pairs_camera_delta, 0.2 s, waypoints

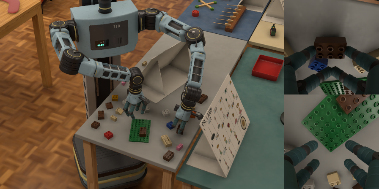R -34 91 2117, -1 80 60, -71 42 -57, 43, tips 19 -29 131, 19 30 131, -19 30 131, -19 -30 131. L 171 155 2073, -25 71 65, -30 58 -75, 41, tips 19 26 130, 19 -30 131, -19 -5 125, -19 6 125. Base. Camera 1429, 1 -79 -61

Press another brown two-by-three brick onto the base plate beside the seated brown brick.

R: position x=-28 y=-35 z=+51 rotation rx=+1.0 ry=-26.9 rz=-20.7 grip=+1 thumb thumb_x=+0 thumb_y=+0 thumb_z=-1 index index_x=+0 index_y=+0 index_z=+0 middle middle_x=+0 middle_y=+0 middle_z=+0 ring ring_x=+0 ring_y=+0 ring_z=+0 | L: position x=-37 y=+1 z=-29 rotation rx=+0.0 ry=-0.2 rz=-0.2 grip=-15 thumb thumb_x=+0 thumb_y=-28 thumb_z=-10 index index_x=+0 index_y=+42 index_z=-18 middle middle_x=+0 middle_y=+17 middle_z=-10 ring ring_x=+0 ring_y=-17 ring_z=-10 | base forward=+0 left=+0 turn_left=+0.0
